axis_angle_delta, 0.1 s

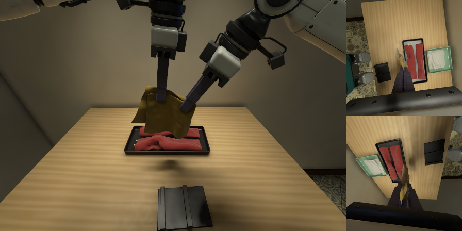R 485 -38 270, 23 45 -86, -94 32 -8, 21. L 501 34 288, 8 12 -99, 100 1 8, 3. Base. Head 0 34. Camera 158 0 454, 82 0 -57, 0 -100 0

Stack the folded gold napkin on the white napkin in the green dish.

right position: 0.0 0.0 0.0; rotation: 0.00 1.00 0.00 0.5; gripper: 1.4
left position: 0.0 0.0 0.0; rotation: -0.64 -0.76 0.11 0.1; gripper: 0.0
base: 0.0 0.0 0.0
head: 0.1 0.1
